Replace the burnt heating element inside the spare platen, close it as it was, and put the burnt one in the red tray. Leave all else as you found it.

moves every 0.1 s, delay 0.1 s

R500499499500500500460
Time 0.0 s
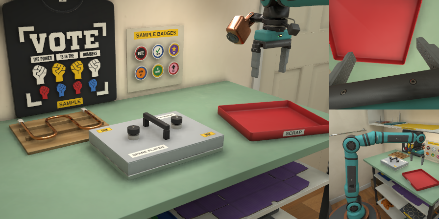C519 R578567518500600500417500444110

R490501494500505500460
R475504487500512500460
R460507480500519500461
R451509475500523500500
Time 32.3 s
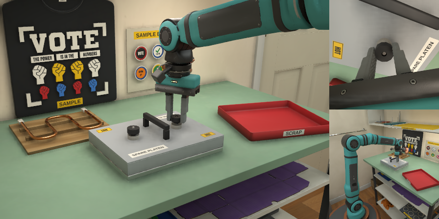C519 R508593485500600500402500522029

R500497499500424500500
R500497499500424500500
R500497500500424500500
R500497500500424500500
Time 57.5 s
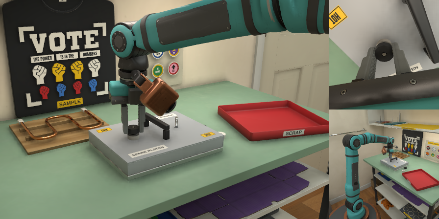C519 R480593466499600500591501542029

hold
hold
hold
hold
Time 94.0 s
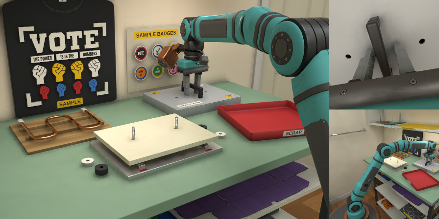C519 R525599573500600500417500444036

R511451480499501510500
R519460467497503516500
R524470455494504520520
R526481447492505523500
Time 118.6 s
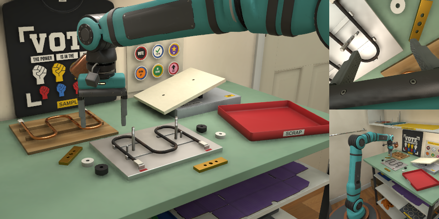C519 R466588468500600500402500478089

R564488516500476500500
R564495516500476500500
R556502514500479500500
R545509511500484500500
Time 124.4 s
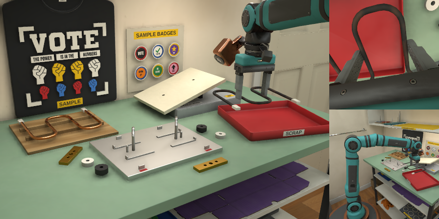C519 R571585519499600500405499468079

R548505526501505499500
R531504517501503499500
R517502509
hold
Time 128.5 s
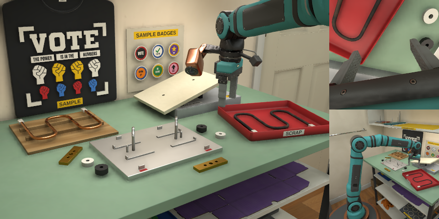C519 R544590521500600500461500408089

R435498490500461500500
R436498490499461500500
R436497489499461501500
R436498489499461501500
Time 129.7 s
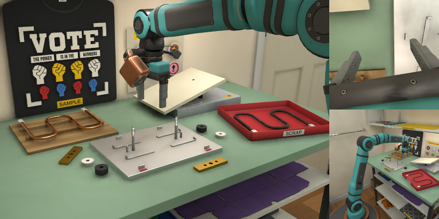C519 R485589512500600500576500434089

R436498490500461500500
R436498490500460500500
R437497490500460500500
R437498490500461500500
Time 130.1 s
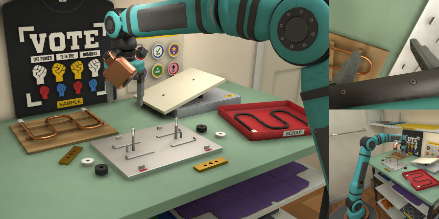C519 R466589509500600500596500471089

R437498490500461500500
R437498490500461501500
R437498490500461501500
R437497490500461501500
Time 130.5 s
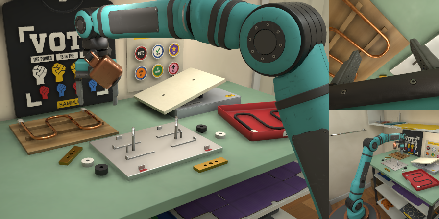C519 R446589506500600500599500512089

R438498491500462500500
R444504491500466500500
R453509493500472500500
R470509495500482501500
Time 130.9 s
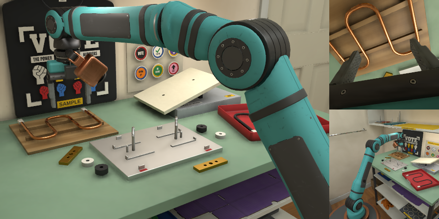C519 R428590504501600500588499548089

R484505497500490501500
hold
hold
hold
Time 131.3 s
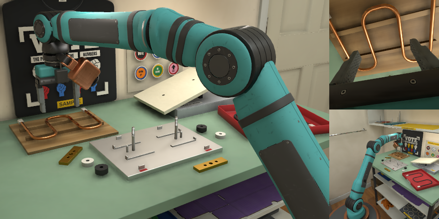C519 R424592503500600500583500556089

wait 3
R503498500
R503498501
hold
hold
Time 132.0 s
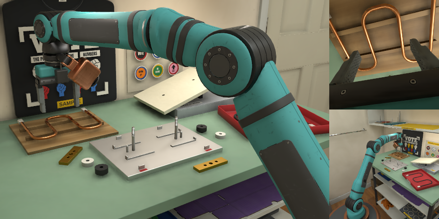C519 R424592503500600500583500556089

R502498500
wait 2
R502511499
R502523499
R502531499
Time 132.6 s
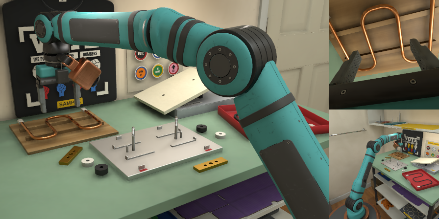C519 R424594503500600500583500556089

R501531499
R502525499
R501518499500500500500
R502511500
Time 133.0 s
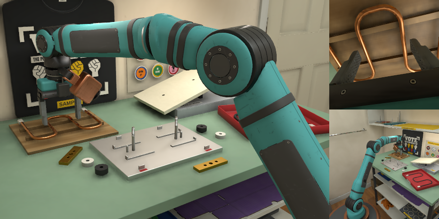C519 R424603503500600500583500556089

R501505500
hold
hold
R501499499500500500460
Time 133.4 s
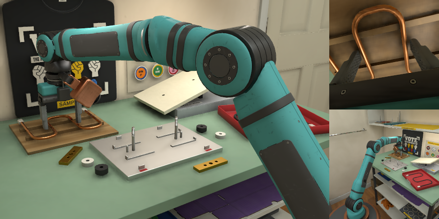C519 R424605503500600500583500556089

R501498500500500500460
R501499500500500500460
R501499500500500500490
R501499500500500500490
R501499500500500500490
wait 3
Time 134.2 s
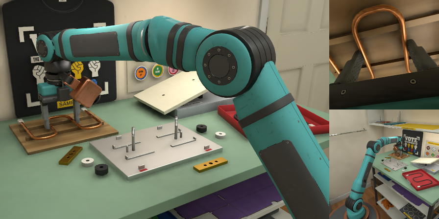C519 R424605503500600500583500556079

hold
R509487497500509500500
R516476493500518500500
R526469489500532500500
R532469487500541500500
R536476486500547500500
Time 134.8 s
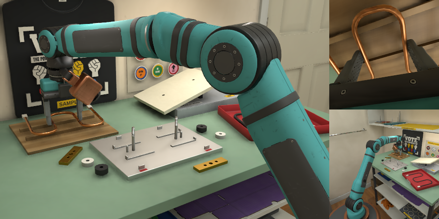C519 R429599501500600500593500538079

R538480485500550500500
R540482484500551500500
R541484484500552500500
R542485484500552500500
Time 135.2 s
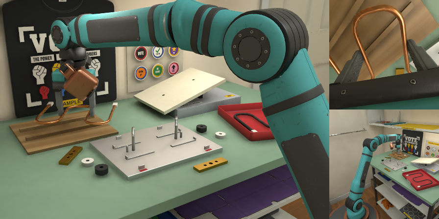C519 R440593497500600500599500486079

R542486484500552500500
R542487483500552500500
R541488483500552500500
R541489483500552500500
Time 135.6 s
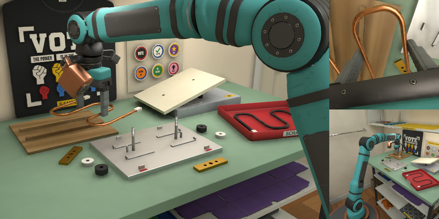C519 R452590492500600500577500436079

R542490484500552500500
R542491484500552500500
R542492484500552500500
R542493483500552500500
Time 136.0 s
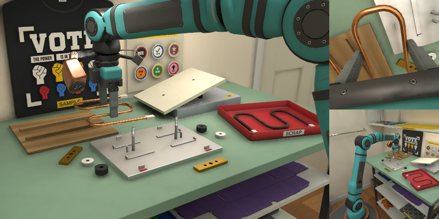C519 R465587487500600500531500405079

R542495483500552500500
R543497483500552500500
R543497483501552500500
R543498483501552500500
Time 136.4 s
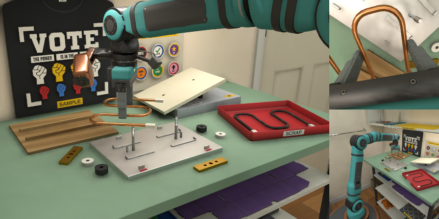C519 R477586482500600499477499403079

R542498483501552500500
R540501484500548500500
R535503486500542500500
R525504490500529500500
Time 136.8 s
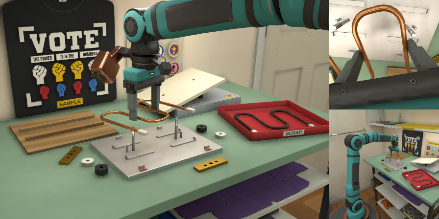C519 R489587477500600500430500429079

hold
R506500497
R502498499500502500500
R501498499
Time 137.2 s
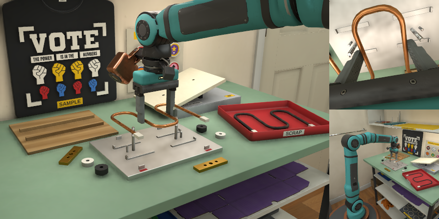C519 R494588476500600500417500444079

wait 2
R501501499
R501503499
R501508499
R501512499
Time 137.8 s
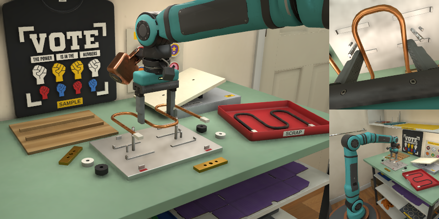C519 R494589475500600500417500444079

R501521499
R501529500
R501536500
R501537500
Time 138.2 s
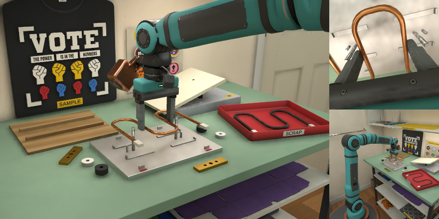C519 R494595475500600500417500444079

R501530499
R501519499
R501509499
hold
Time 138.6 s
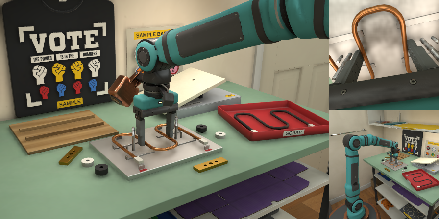C519 R494605475500600500417500444079

hold
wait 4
R500499499
hold
hold
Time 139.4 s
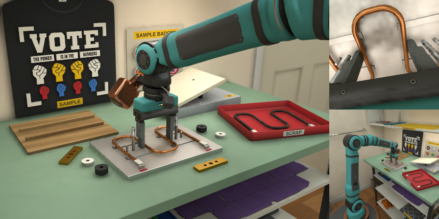C519 R494605475500600500417500444079

R500499499500500500510
hold
hold
hold
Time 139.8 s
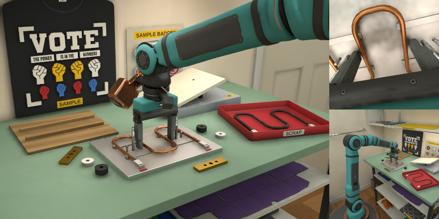C519 R494606475500600500417500444089

R501489500
R501471500
R497453499500501500500
R489443496500503500500
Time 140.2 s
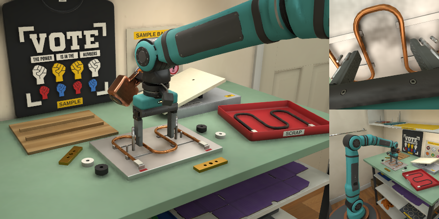C519 R494600475500600500417500444089

R476450493500508500460
R461468489500515500460
R450487487500521500466
R443500485500525500500
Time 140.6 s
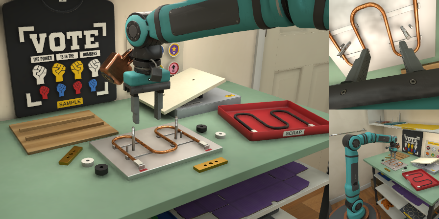C519 R484588473500600500411500454040

R441506484500526500500
R441508483500526500500
R441509483500526501500
R440510484500526501500
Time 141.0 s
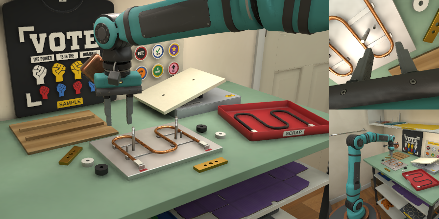C519 R466590468501600500402501480040

R440511484500526501500
R441514484500526501500
R447519486500524500500
R458524488500519500500
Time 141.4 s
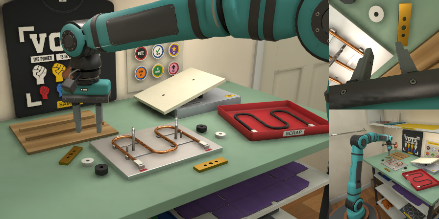C519 R448594463500600500400500508040

R471523492500513500500
R485516495
R494507498
hold
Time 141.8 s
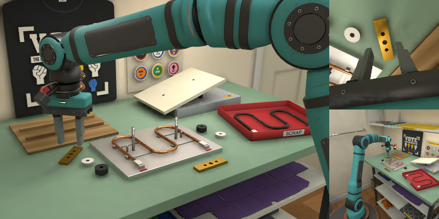C519 R440600461501600500402501519040

hold
hold
hold
R501509499
R501519499500500501500
